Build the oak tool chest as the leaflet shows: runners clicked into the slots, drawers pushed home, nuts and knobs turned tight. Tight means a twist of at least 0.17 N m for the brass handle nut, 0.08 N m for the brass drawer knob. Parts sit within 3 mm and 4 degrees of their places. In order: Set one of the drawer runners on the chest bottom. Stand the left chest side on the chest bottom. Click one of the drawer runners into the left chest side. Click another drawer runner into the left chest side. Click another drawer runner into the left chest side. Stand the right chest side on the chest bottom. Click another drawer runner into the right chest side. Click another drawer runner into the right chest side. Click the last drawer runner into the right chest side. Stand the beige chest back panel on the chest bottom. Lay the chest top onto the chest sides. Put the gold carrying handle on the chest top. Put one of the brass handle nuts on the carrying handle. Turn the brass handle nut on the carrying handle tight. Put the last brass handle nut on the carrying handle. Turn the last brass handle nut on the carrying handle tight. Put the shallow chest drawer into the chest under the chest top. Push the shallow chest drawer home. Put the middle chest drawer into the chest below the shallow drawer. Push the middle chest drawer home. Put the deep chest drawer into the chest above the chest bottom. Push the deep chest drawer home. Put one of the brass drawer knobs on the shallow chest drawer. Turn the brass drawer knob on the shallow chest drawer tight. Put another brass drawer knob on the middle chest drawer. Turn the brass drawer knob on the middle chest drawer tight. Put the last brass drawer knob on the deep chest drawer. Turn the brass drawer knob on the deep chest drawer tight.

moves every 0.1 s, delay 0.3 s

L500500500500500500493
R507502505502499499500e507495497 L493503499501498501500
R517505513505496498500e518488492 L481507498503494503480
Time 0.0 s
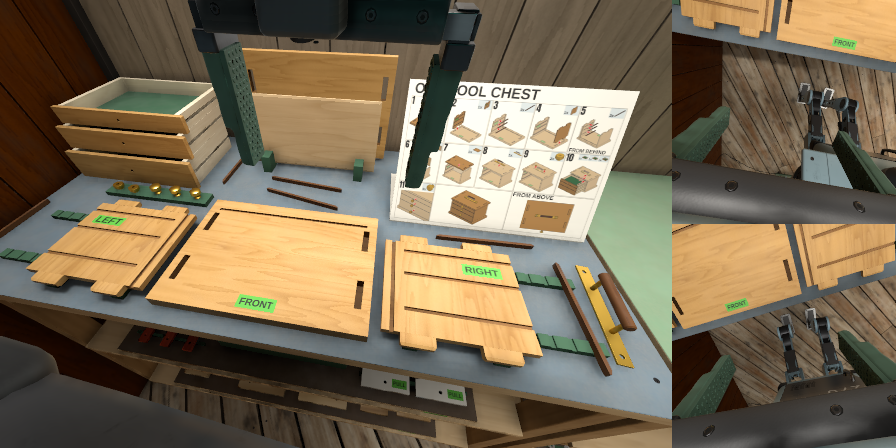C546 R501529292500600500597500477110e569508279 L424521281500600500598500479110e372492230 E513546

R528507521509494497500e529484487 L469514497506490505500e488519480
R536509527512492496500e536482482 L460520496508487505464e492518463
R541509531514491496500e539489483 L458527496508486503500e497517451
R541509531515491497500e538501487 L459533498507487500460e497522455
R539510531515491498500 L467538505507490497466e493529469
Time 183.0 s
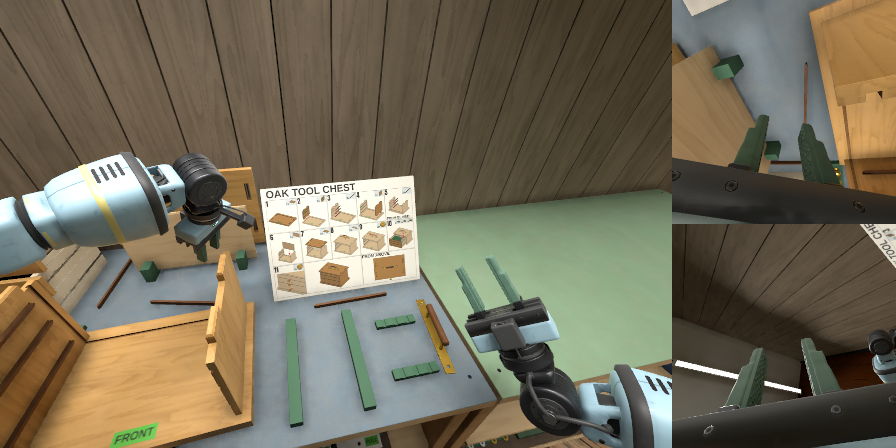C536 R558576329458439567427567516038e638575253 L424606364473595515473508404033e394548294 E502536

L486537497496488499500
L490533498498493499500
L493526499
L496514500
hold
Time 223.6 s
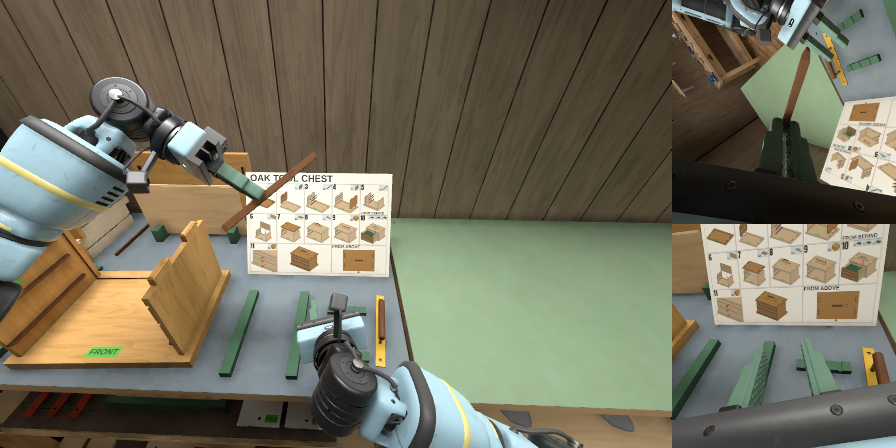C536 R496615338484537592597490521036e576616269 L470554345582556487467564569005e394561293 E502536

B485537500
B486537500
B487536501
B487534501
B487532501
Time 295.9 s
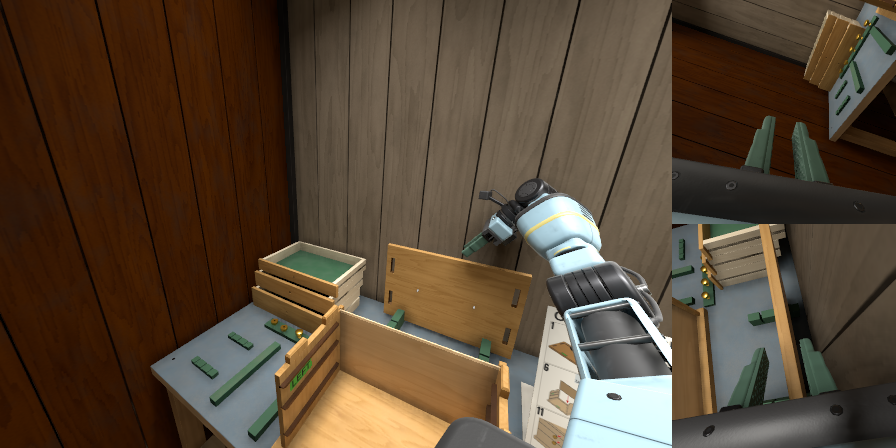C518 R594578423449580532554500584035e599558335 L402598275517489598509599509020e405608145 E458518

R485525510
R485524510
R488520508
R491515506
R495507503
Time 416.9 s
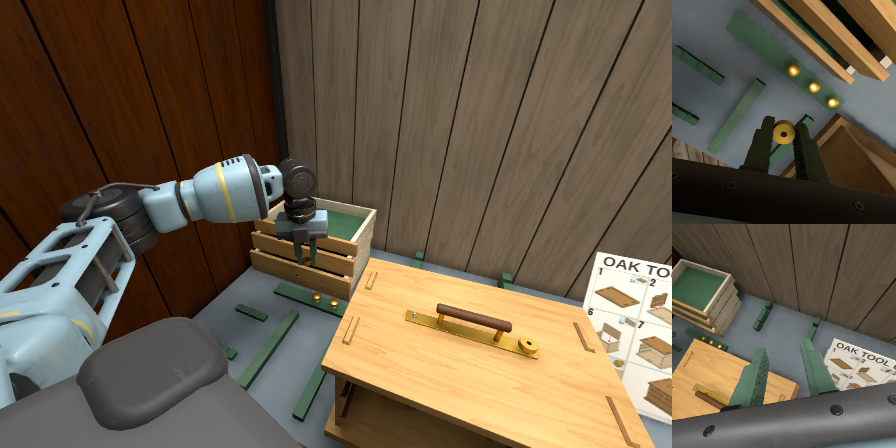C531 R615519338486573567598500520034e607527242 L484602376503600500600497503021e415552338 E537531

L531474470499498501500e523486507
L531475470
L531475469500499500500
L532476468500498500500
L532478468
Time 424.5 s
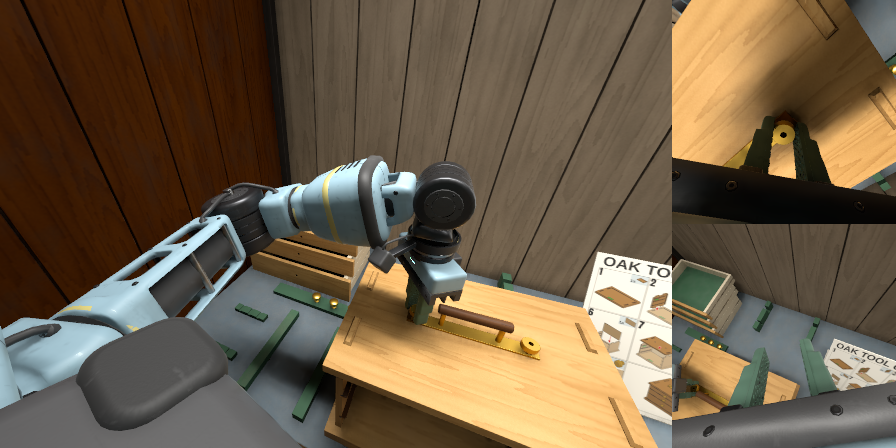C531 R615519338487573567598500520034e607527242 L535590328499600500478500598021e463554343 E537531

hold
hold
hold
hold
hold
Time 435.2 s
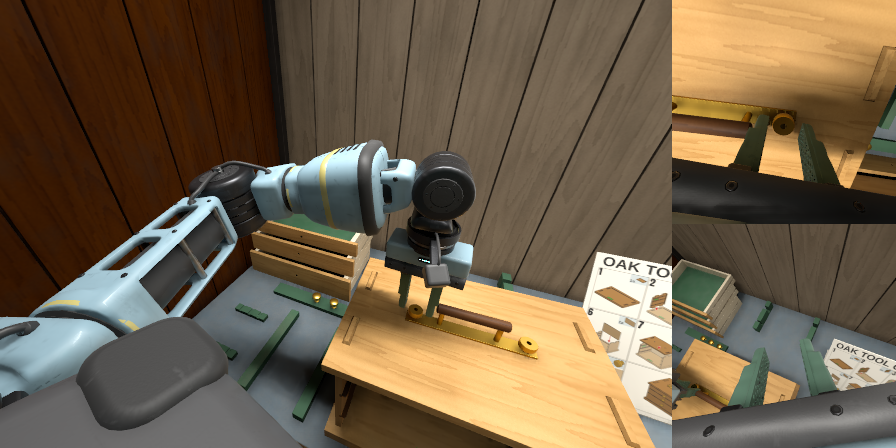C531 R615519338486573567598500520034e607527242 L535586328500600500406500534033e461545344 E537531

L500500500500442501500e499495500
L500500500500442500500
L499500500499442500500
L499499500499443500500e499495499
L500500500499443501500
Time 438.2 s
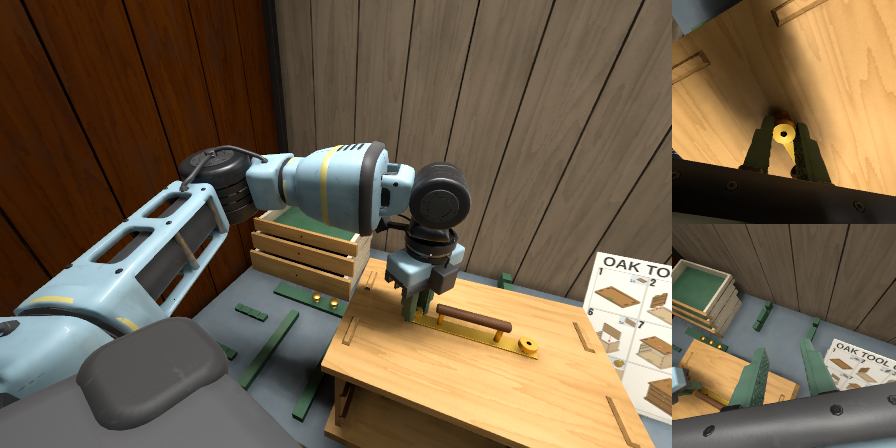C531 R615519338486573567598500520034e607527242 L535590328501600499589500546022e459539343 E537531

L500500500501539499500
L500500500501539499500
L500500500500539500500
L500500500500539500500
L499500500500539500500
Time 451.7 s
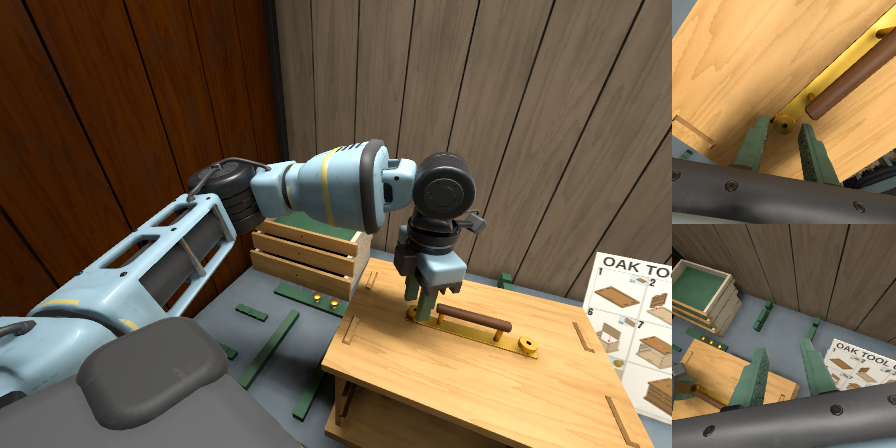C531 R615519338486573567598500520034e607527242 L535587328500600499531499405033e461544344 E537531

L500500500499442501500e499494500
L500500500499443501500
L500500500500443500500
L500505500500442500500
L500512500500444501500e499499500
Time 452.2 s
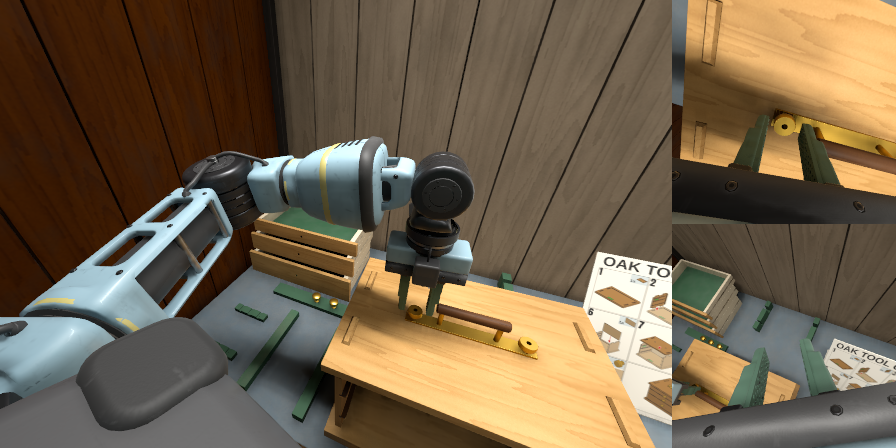C531 R615519338486573567598500520034e607526242 L535587328500600499599500483033e460541343 E537531

L500511500500462501500
L500504500500485500500
hold
hold
L500500500500500500467
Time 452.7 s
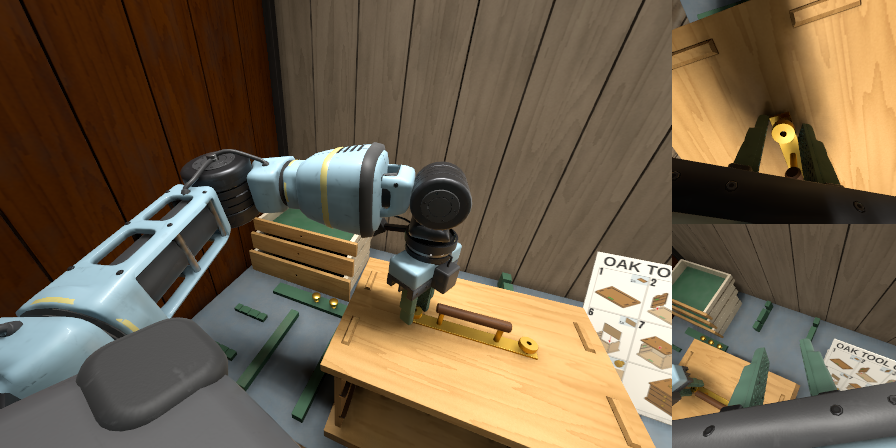C531 R615519338486573567598500520034e607526242 L535590328500600499576500565033e459540343 E537531

hold
hold
hold
L500500500500501500500
L500500500500513500500
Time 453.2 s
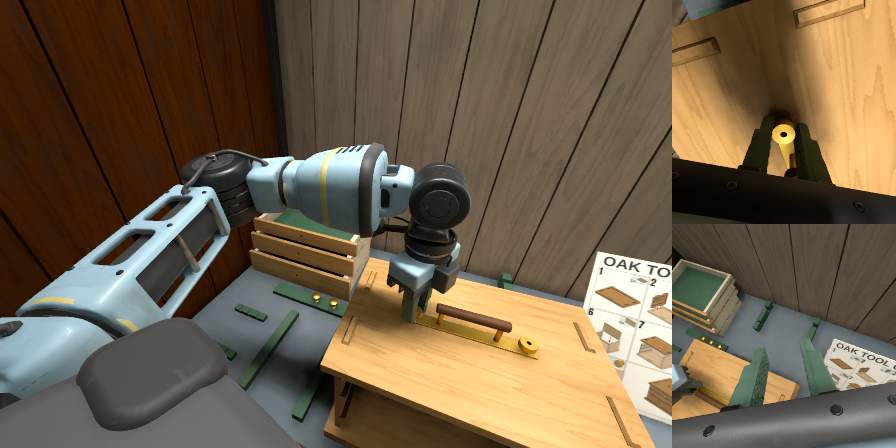C531 R615519338486573567598500520034e607526242 L535590328500600499575500566023e459540343 E537531

L500500500500529499500
L500500500500537499500
L500500500500539500500
L500500500500540500500
L500500500500539500500
L500500500500539499500
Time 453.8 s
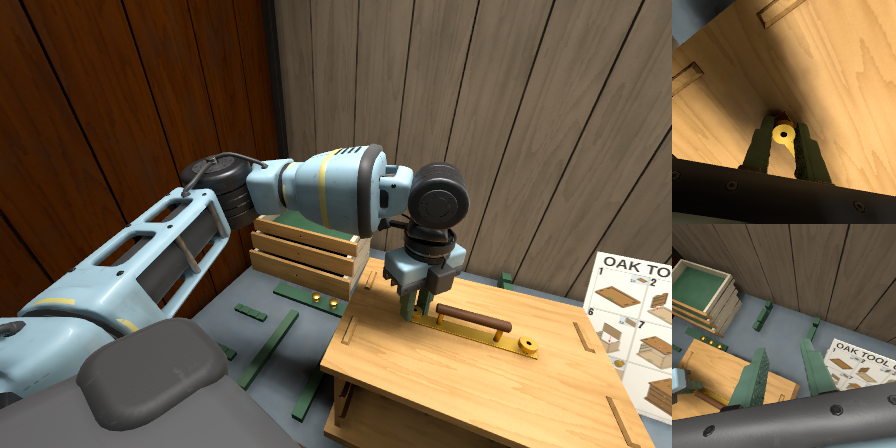C531 R615519338486573567598500520034e607526242 L534590328501600499594500535023e459541343 E537531

L500500500501539499500
L500500500501539499500
L500500500500539500500
L500500500500539500500
L499500500500539500500
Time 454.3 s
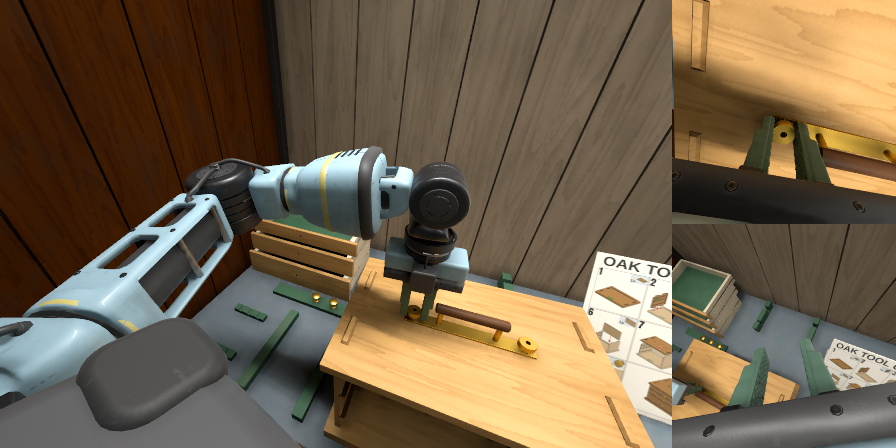C531 R615519338486573567598500520034e607526242 L535590328500600499593499462021e460544344 E537531

L499500500501539499500
L500500500501540499500
L500499500500540500500
L500499500500539500500
L500499501500539500500
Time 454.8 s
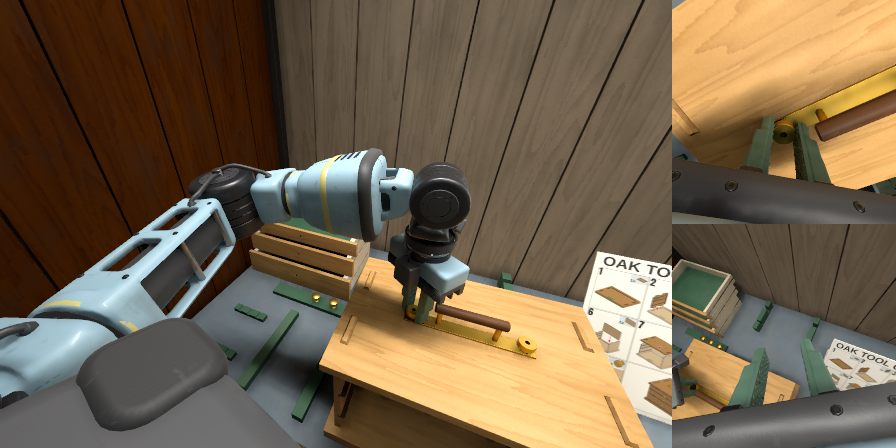C531 R615519338486573567598500520034e607526242 L535590328500600499543499410021e460546344 E537531

L500499501501539499500
L500499501501539499500
L500499501500539499500
L500499501500539499500
L500499501501539499500
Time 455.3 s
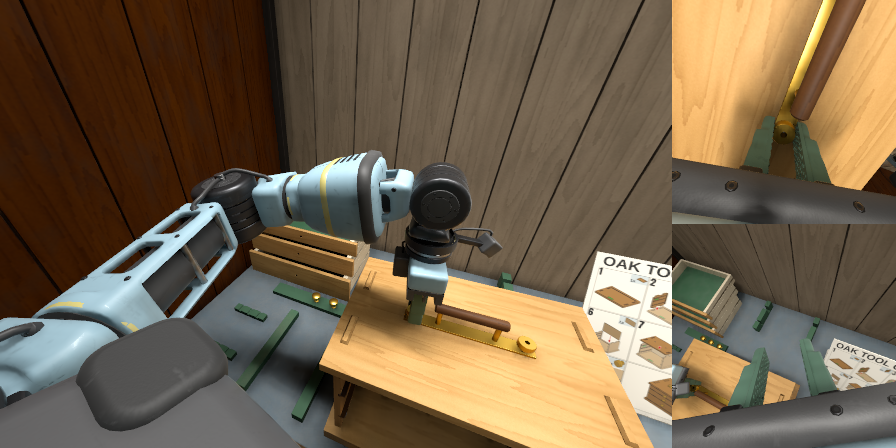C531 R615519338486573567598500520034e607526242 L535590328500600499471499404021e460548344 E537531

L500499502501539500500
L500499501501539500500
L500499501501539499500
L501499501501539499500
L501499501501539499500
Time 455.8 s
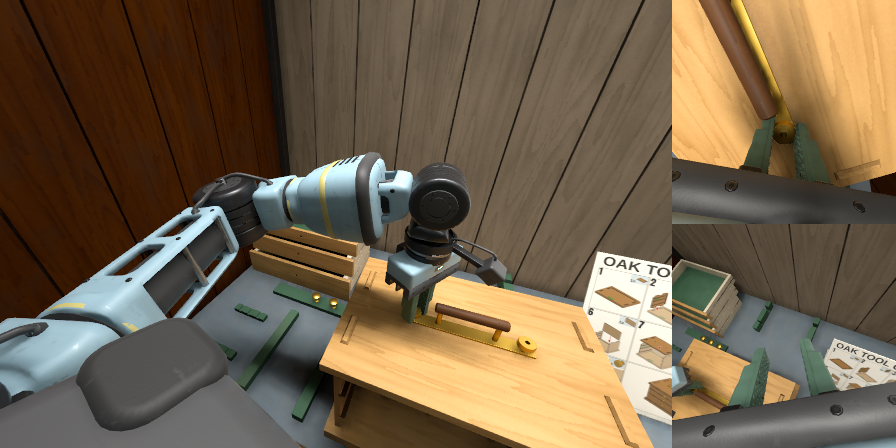C531 R615519338486573567598500520034e607526242 L535590328500600499414499449021e461550344 E537531

L500499501500539499500
L500499501500539499500
L500499501500539499500
L500499501501539499500
L501499501501539499500
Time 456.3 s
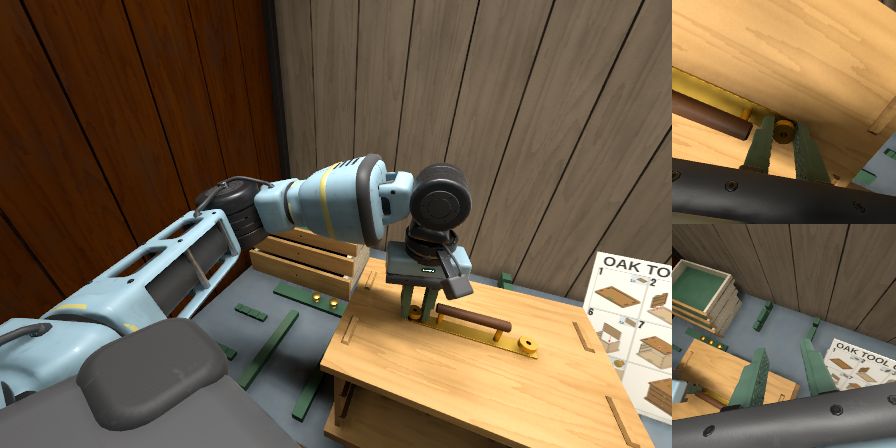C531 R615519338486573567598500520034e607526242 L534590327500600499402500521021e461551344 E537531

L501499500500539499500
L500499500500539500500
L501499500500539499500
L501499500500527499500
L501499500500512500500
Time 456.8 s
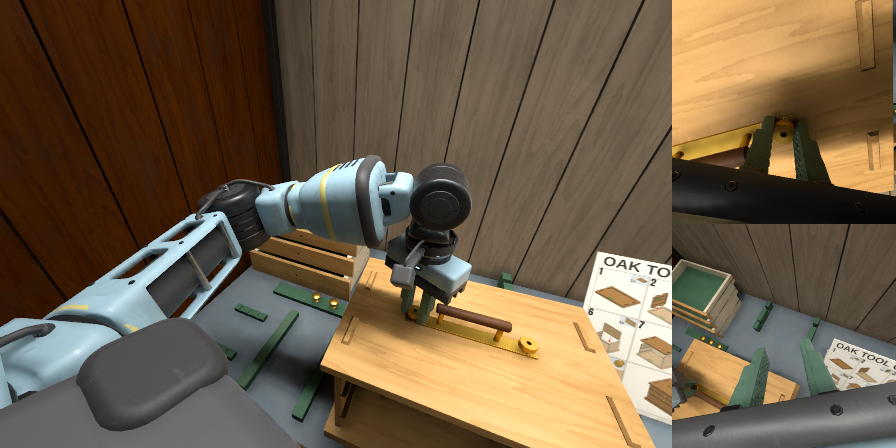C531 R615519338486573567598500520034e607526242 L534590328499600499441500581021e462553344 E537531

hold
hold
L501499500500500499511
hold
hold
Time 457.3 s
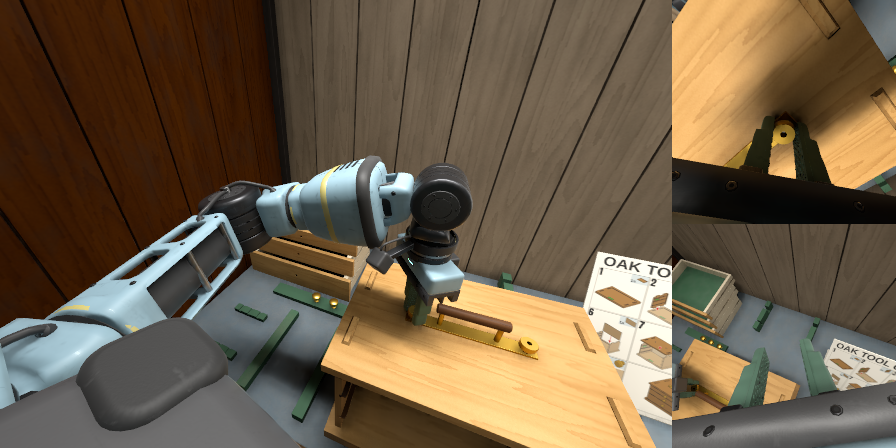C531 R615519338487573567598500520034e607526242 L534590328499600499478501597021e462553344 E537531

hold
L499498500500493501500e499489500
L499492500500472500500e497480500
L500488500500453499500e497483500
L500493500500445500500e499492500
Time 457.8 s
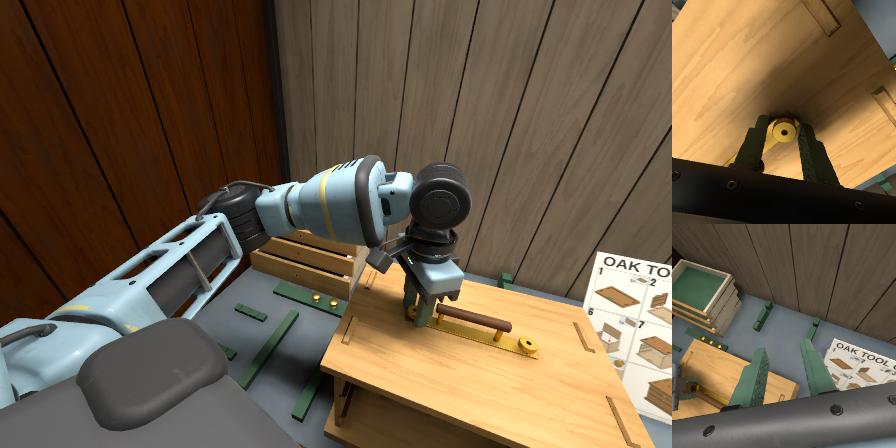C531 R615519338486573567598500520034e607526242 L535590328500600499478501598032e462553344 E537531

L500498500500444501500e500496500
L500500500500444501500
L500500500499444500500
L500500500499444500500
L500500501500444501500e499495500
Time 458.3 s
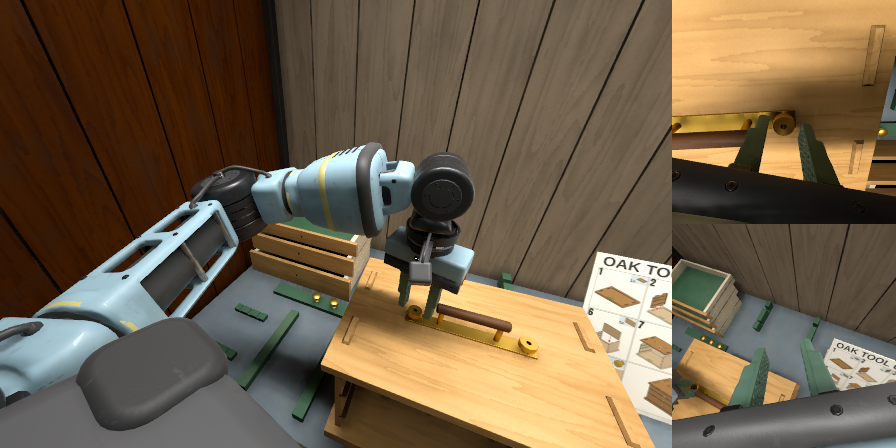C531 R615519338486573567598500520034e607527242 L535587328500600500414500551032e461547344 E537531

L500500501500444501500
L500499500500444500500
L500500500499445500500
L500500500499445500500e499495500
L500500500499444501500
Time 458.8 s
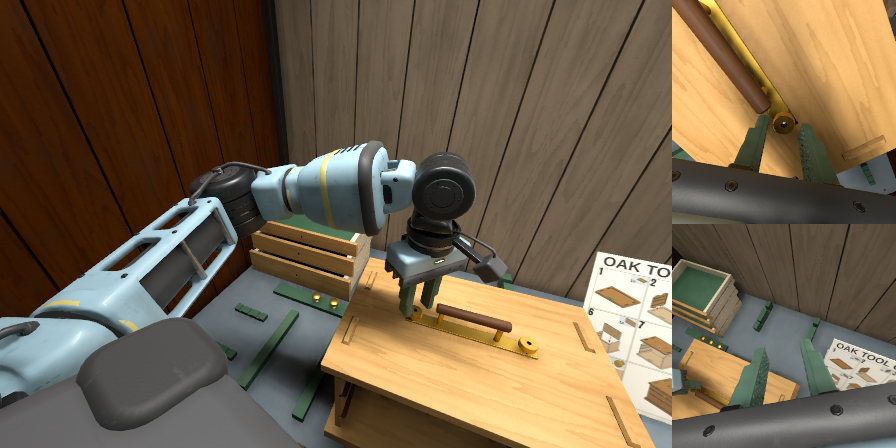C531 R615519338486573567598500520034e607527242 L535587328500600500413500451032e461545344 E537531

L500500500500444501500
L500500500500444501500
L500500500500444500500e498495499
L500500500499444500500
L500502500499444500500
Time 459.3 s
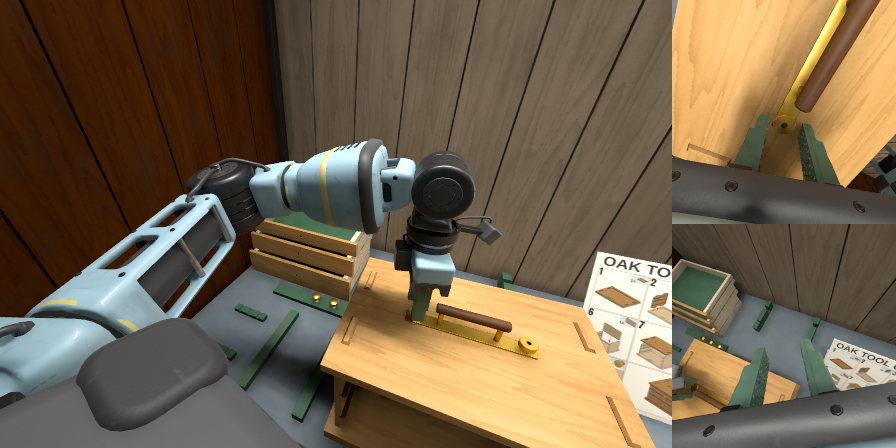C531 R615519338486573567598500520034e607526242 L535586328500600499500499400032e460544343 E537531

L500509500499444501500
L500511501500451501500e498500501
L500508500500472500500
hold
L500499500
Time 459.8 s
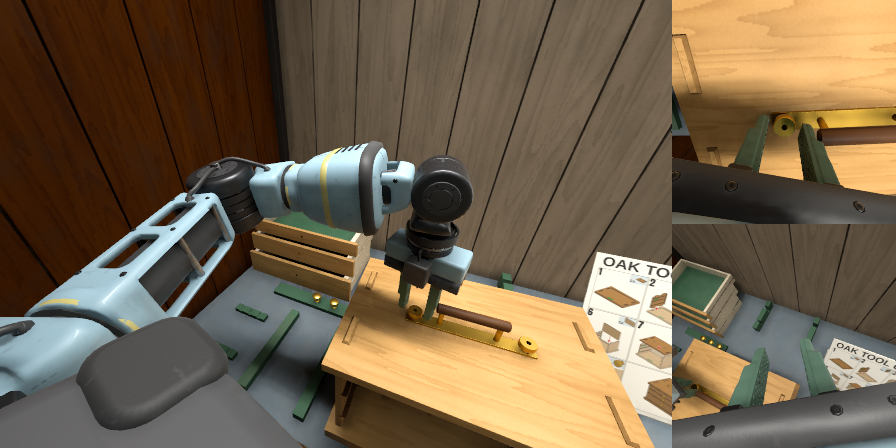C531 R615520338486573567598500520034e607527242 L535588328500600499587499450032e460544344 E537531

L500499500500500500500
hold
hold
L500500500500500500468
hold
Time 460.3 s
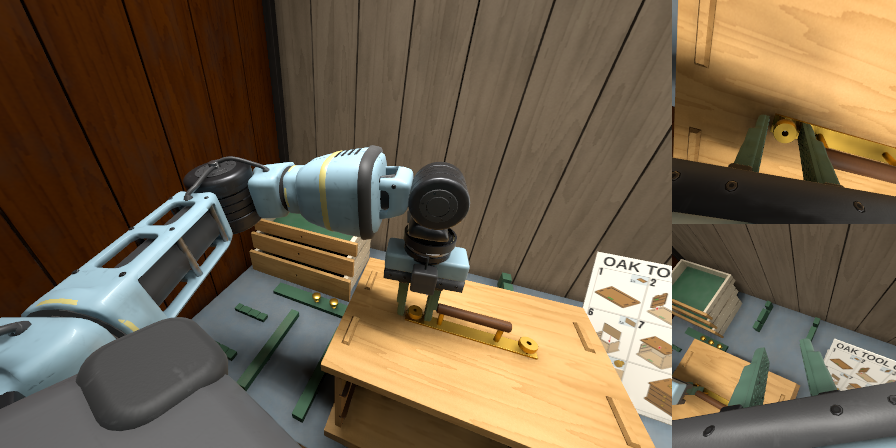C531 R615519338486573567598500520034e607526242 L535590328500600499596499473032e459543344 E537531

hold
hold
L500500500500505500500
L500500500500520500500
L500500500500533500500
L500500500500538500500
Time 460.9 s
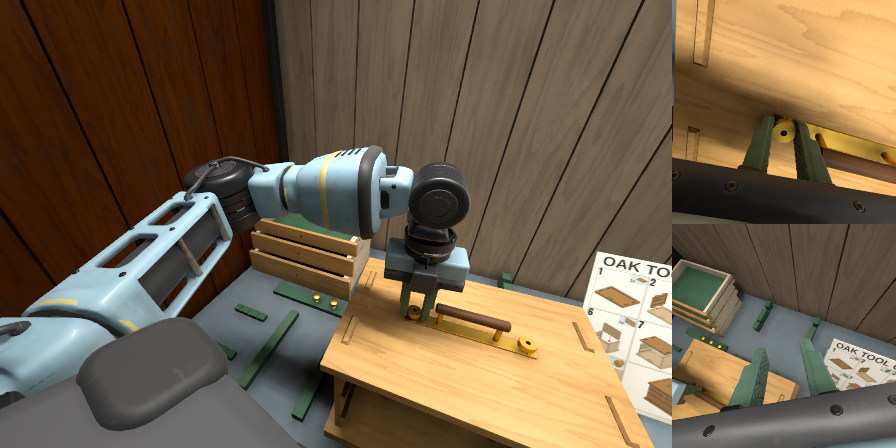C531 R615519338486573567598500520034e607527242 L535590328500600499596499473023e459543344 E537531

L500500500500539499500
L499500500501539499500
L499500501501539500500
L499500500500539500500
L500500500500539500500
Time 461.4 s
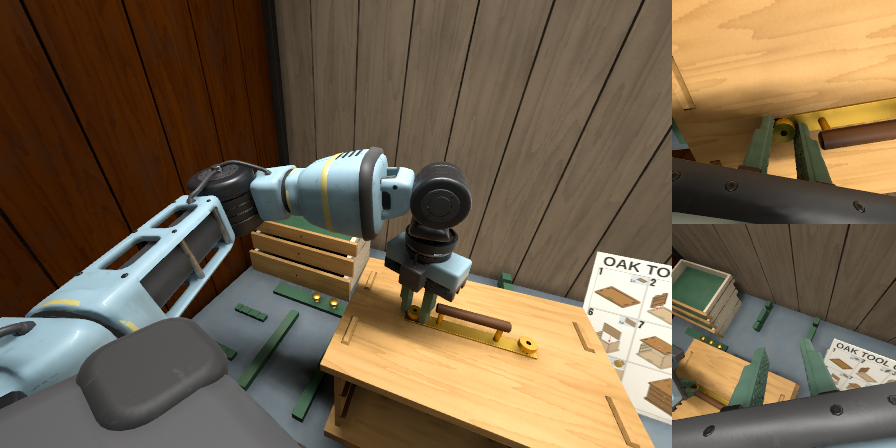C531 R615519338486573567598500520034e607527242 L535590328500600498567499426023e460545344 E537531

L500500500500539500500
L500500501500539499500
L500500501500539499500
L500500501501539500500
L500500501501539500500
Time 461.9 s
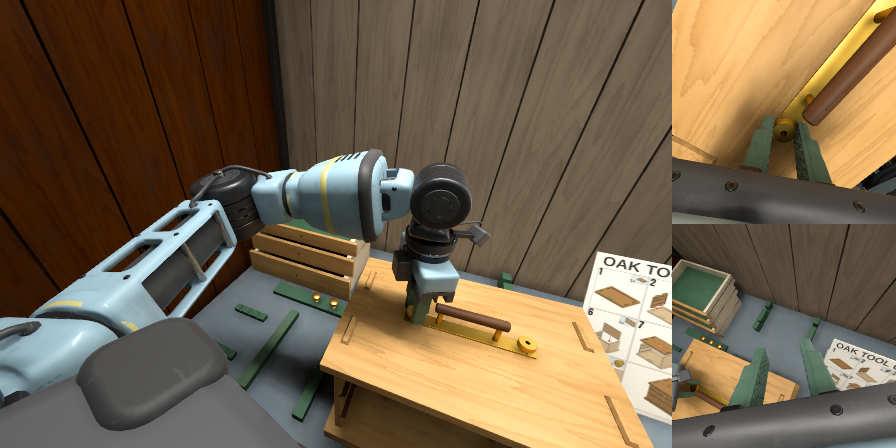C531 R615519338486573567598500520034e607527242 L535590328499600499500499400023e460547344 E537531

L500500501500538499500
L500500501500539499500
L500500501501539500500
L500500500501539500500
L500500500500539500500
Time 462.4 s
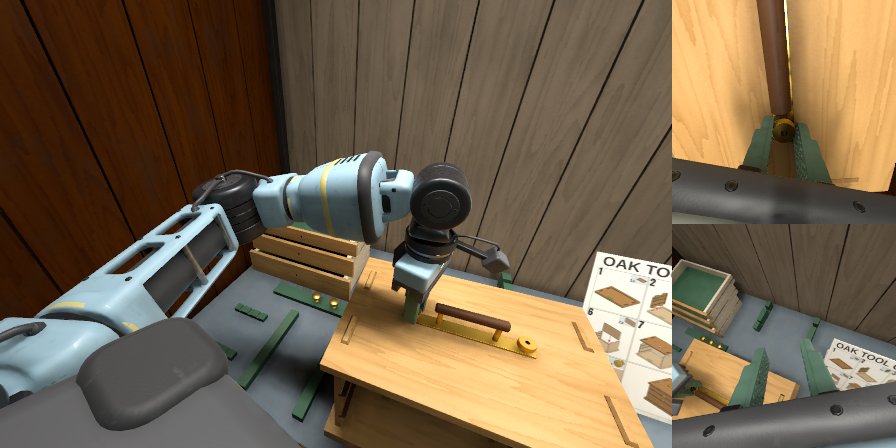C531 R615519338486573567598500520034e607527242 L535590328500600499433499426023e461549344 E537531

L500500500500539499500
L500500500500492500500
hold
hold
hold
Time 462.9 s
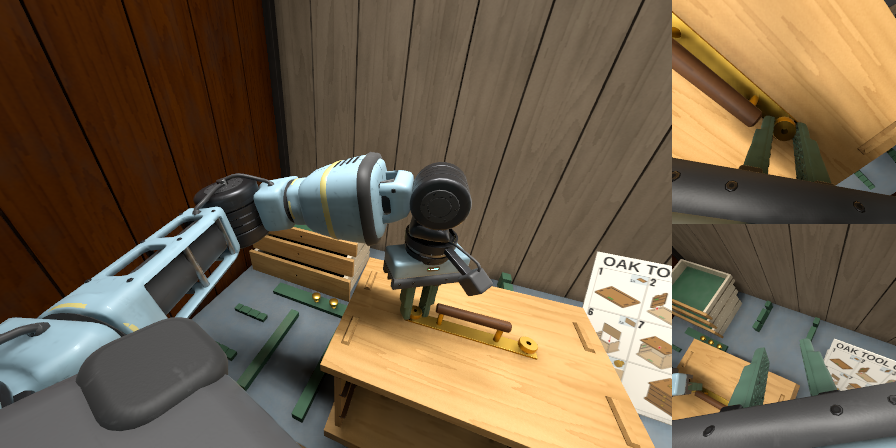C531 R615519338486573567598500520034e607527242 L535590328500600499401500490022e461550344 E537531

hold
L500500500500505500500
L500500500500510500500
L500500500500508500500
L500500500500504500500
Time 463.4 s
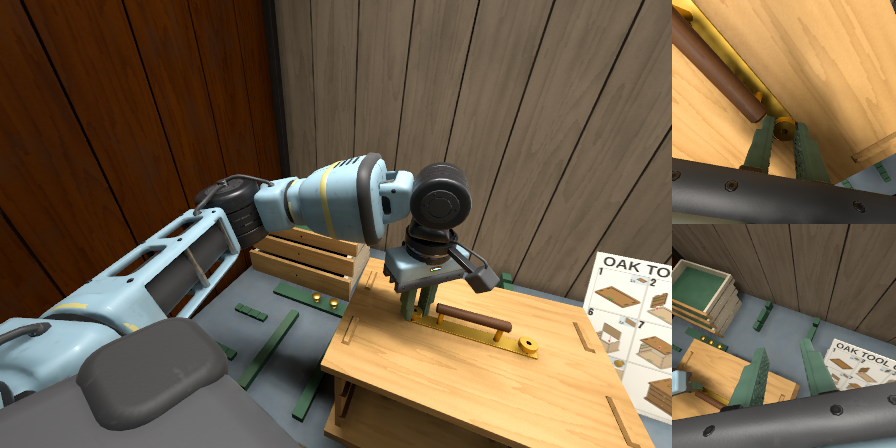C531 R615519338486573567598500520034e607527242 L535590328500600499405499470021e461551344 E537531

hold
hold
L500500499500501500511
hold
hold
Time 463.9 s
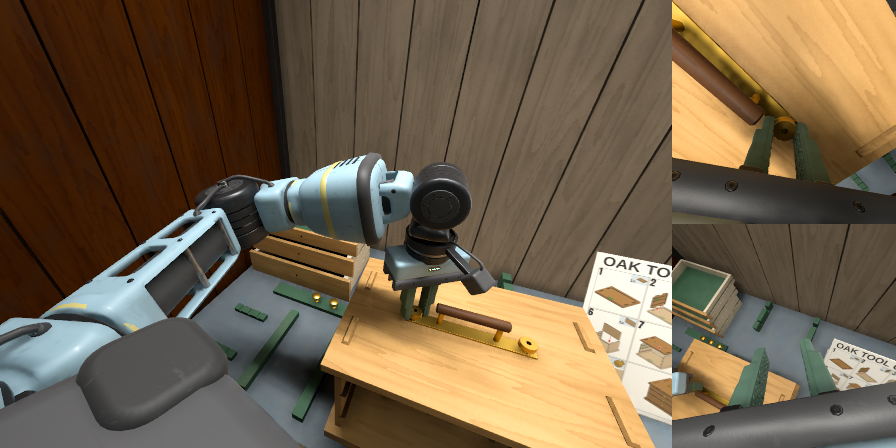C531 R615519338486573567598500520034e607527242 L535590328500600499402499478022e461551344 E537531

hold
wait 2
L499487501e500490500
L499474501500499500500e499477499
L498468504500495500500e496471499
L495471509499491500500e493478499
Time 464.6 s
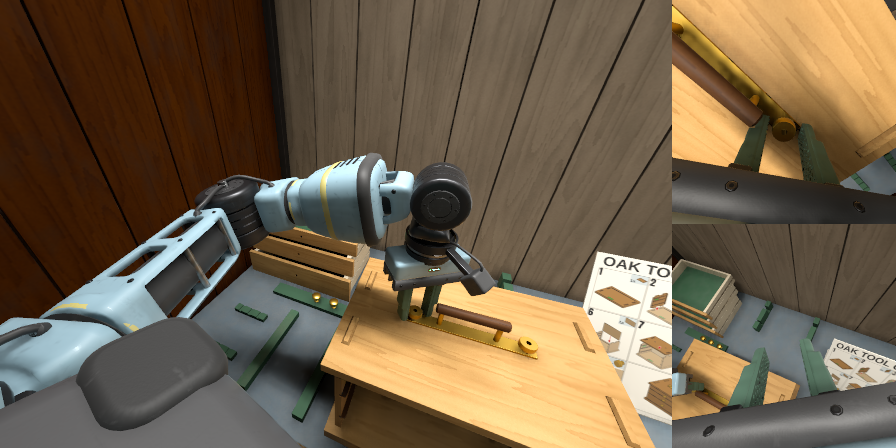C531 R615519338486573567598500520034e607527242 L535590328500600499402499479033e461551344 E537531

L487484522498488500500e484492501
L480494536498487500500
L476503543498487500500
L475505545499488500500
L475505544499490500500
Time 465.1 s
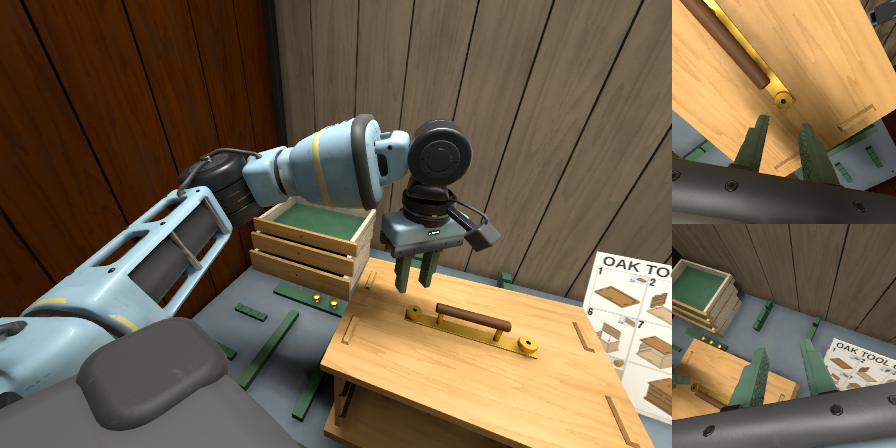C531 R615519338486573567598500520034e607526242 L532577333500600498405499467033e457541344 E537531

L474505544500491500500
L474505544500491500500e481501499
L474506544500491501497e484499499
L473506543500492501500
L473506543500492500500
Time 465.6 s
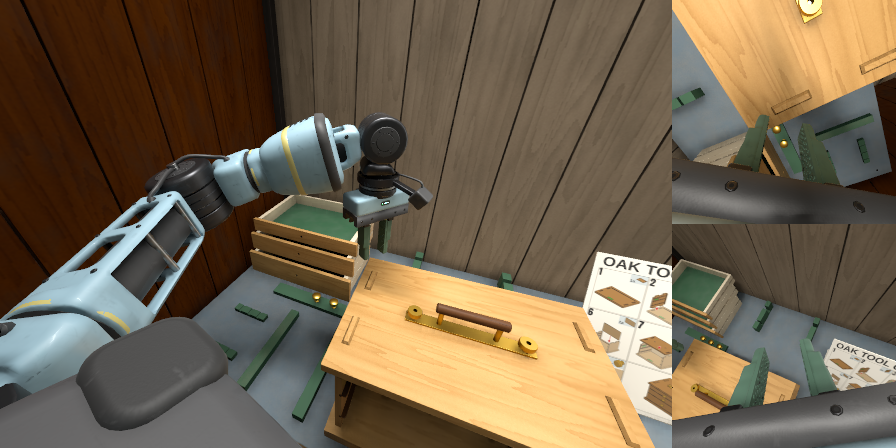C531 R615519338486573567598500520034e607527242 L518579357501600496414498448033e444544344 E537531

L473504544501491500500
L473506543501491501500
L472507542501491501500
L472507542501491501500
L471507543501490501500e507497500
